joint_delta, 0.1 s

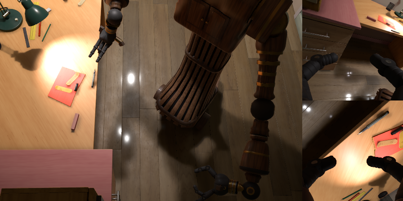R joints -35 61 126 31 -65 33, 358 -422 150, 31 -10 -95, 95 10 30, 45, tips 0 -34 134, 23 101 131, 0 28 130, -23 101 131. L joints 38 28 30 94 -88 3, 654 351 199, 35 -88 -33, -83 -45 32, 50, tips 0 37 140, 23 -101 131, 0 -30 137, -23 -101 131. Torso joints 869. Camera 1035 272 1579, -37 -20 -91, -59 80 7

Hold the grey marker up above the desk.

R535469461546504266498t500501497i500501498m500501501r500501498 L500500499500500499509t500502498i500498498m500494501r500498498
